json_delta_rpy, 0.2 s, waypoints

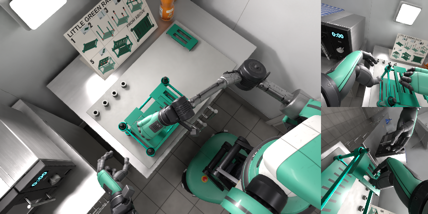R 520 201 226, 47 0 -89, 2 100 1, 1, tips 16 36 124, 17 58 125, 7 45 62, -10 43 56, -22 42 51. L 510 350 290, 30 -68 -67, -91 -41 0, 42, tips 15 -18 124, 24 -75 125, 7 -76 125, -10 -40 66, -21 -39 60. Base. Camera 382 273 1069, 17 -20 -97, -76 -65 0

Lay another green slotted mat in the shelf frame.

{"right": {"position": {"x": 2.7, "y": -0.1, "z": -3.6}, "rotation": {"roll": 0.1, "pitch": 1.4, "yaw": -0.5}, "grip": 0.00, "thumb": {"thumb_x": 1.6, "thumb_y": 11.0, "thumb_z": -3.2}, "index": {"index_x": 1.0, "index_y": -10.1, "index_z": -3.4}, "middle": {"middle_x": 0.0, "middle_y": -0.9, "middle_z": 0.5}, "ring": {"ring_x": -0.1, "ring_y": -0.6, "ring_z": 0.1}, "little": {"little_x": 0.5, "little_y": -0.4, "little_z": 0.0}}, "left": {"position": {"x": 0.0, "y": 0.1, "z": -0.1}, "thumb": {"thumb_x": 0.1, "thumb_y": 0.2, "thumb_z": 0.0}, "index": {"index_x": 0.0, "index_y": -0.1, "index_z": 0.0}, "middle": {"middle_x": 0.0, "middle_y": -0.1, "middle_z": 0.0}, "ring": {"ring_x": 0.0, "ring_y": 0.1, "ring_z": -0.4}, "little": {"little_x": 0.2, "little_y": 0.1, "little_z": 0.0}}, "base": {"forward": -0.1, "left": -0.1, "turn_left": 0.0}}
